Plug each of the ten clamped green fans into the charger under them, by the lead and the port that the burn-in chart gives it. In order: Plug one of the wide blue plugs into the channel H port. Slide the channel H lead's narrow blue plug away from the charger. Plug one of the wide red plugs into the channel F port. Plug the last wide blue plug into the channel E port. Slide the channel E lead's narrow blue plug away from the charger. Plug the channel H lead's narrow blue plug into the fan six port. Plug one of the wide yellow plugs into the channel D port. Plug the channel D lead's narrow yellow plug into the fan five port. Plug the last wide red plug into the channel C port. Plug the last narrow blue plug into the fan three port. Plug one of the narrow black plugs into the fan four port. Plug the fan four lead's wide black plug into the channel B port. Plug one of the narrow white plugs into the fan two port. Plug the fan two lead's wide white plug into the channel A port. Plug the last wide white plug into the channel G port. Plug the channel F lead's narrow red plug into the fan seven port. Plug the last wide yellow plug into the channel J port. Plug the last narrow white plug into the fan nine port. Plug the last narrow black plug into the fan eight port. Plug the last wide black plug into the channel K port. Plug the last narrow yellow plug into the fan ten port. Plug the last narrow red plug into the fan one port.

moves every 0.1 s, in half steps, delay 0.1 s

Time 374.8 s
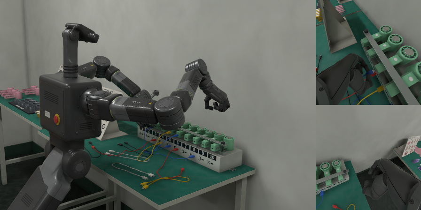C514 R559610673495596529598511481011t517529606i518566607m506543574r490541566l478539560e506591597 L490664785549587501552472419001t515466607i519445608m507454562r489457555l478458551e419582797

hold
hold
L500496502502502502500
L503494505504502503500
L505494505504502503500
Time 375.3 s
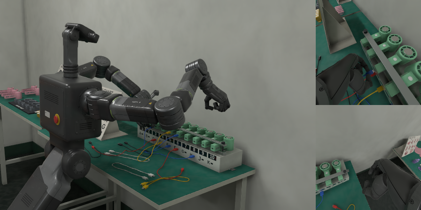C514 R559610673495596529598511481011t517529606i518566607m506543574r490541566l478539560e506591597 L490664785549587501551473418001t515466607i519445608m507454562r489457555l478458551e419582797

L503498505
L501498504
hold
L500498502
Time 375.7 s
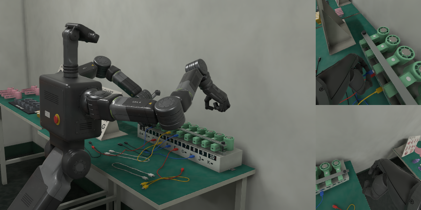C514 R559610673495596529598511481011t517529606i518566607m506543574r490541566l478539560e506591597 L491664786548588502551474418001t515466607i519445608m507454562r489457555l478458551e420582796

Lt501493496i501506497l501501500
L500498502t501494496i501505497
Lt501493496i501506497
Lt501491495i502507496
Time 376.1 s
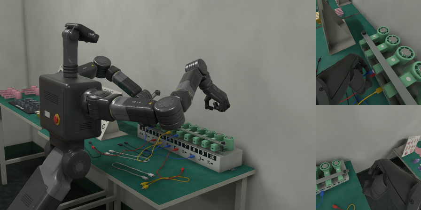C514 R559610673495596529598511481011t517529606i518566607m506543574r490541566l478539560e506591597 L491664786548588502551474418001t515466607i519445608m507454562r489457555l478458551e420582796

Lt501487493i502511494m500501501r500500501l500500501
Lt501484490i502514491
L500498502t501485491i501513492
L502498502t502490494i500508496m500500499r500500499l501500499
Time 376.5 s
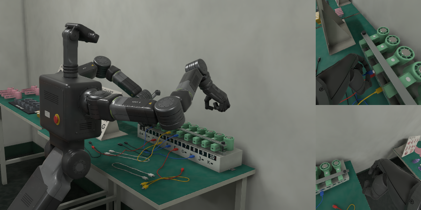C514 R559610673495596529598511481011t517529606i518566607m506543574r490541566l478539560e506591597 L492664786548588502551474418000t513465607i521445608m507455563r489457556l478458551e420582796

L502498502t502492495i499506497
L502498502500498500500
L503498505t503490494i501508495
L503498505500496500500t503489493i502510494
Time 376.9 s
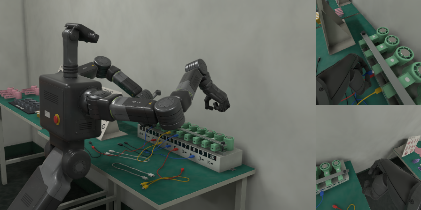C514 R559610673495596529598511481011t517529606i518566607m506543574r490541566l478539560e506591597 L492664786548588503551475418000t512465606i519445609m507455562r490457555l478459550e420582796

L503498505t504487492i503512493l500500501
L503496505t504486491i502513492
Lt505485490i503515491
Lt505484490i503515490
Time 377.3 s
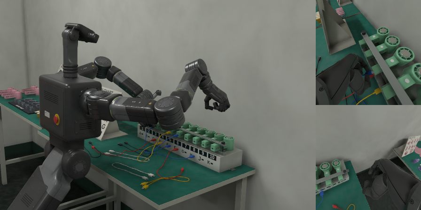C514 R559610673495596529598511481011t517529606i518566607m506543574r490541566l478539560e506591597 L492664786548588503553475419000t511465606i519445609m507455562r490457555l478459551e421582795

Li502515491
Lt506482488i503517489m500500501
L500496502500498500500t506478485i503520486
Lt507478484i504521485
